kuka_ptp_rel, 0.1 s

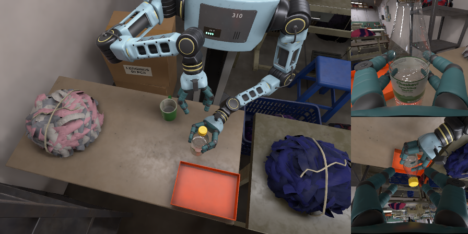R joints 80 34 -64 123 -109 97 154, 438 -43 304, 39 20 -90, -33 94 7, 52, tips 19 -34 131, 19 35 131, -19 34 131, -19 -33 131. L joints 3 19 -43 107 123 19 -18, 519 -10 160, 88 -47 0, -47 -88 0, 47, tips 19 31 130, 19 -32 131, -19 -32 131, -19 32 131. Torso joints 692. Camera 786 -20 914, -43 -12 -90, -23 97 -2

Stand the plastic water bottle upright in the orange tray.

R: PTP_REL {A1 0.01, A2 -0.05, A3 -0.02, A4 -0.05, A5 -0.02, A6 0.00, A7 -0.01}
L: PTP_REL {A1 0.77, A2 -1.81, A3 0.63, A4 -1.33, A5 -0.76, A6 2.17, A7 -0.14}
L: GRIP(32.3)
